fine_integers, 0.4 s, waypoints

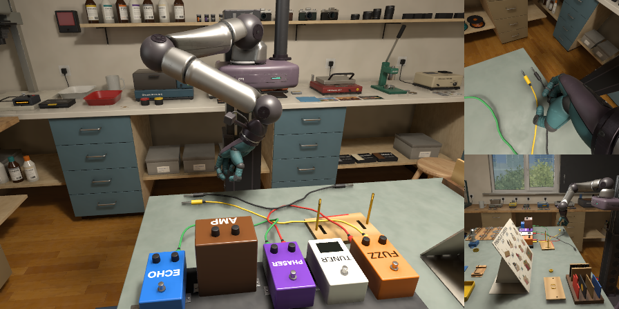R 390 -105 78, 39 -16 -91, -79 -57 -24, 12, tips 17 28 106, 17 66 108, 7 43 74, -10 40 66, -21 39 60. Base. Camera 1133 -158 499, -91 8 -41, 10 100 -1
38975,-10492,7822,-26557,14351,-6669,1176,1686,2782,10627,1733,6612,10778,654,4305,7363,-980,4020,6588,-2103,3885,5958,0,0,0

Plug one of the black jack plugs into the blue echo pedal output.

33094,-17228,2708,-25654,19128,-5062,1225,1689,2774,10629,1739,6644,10788,654,4321,7326,-986,4036,6556,-2159,3868,5961,-6,-3,0
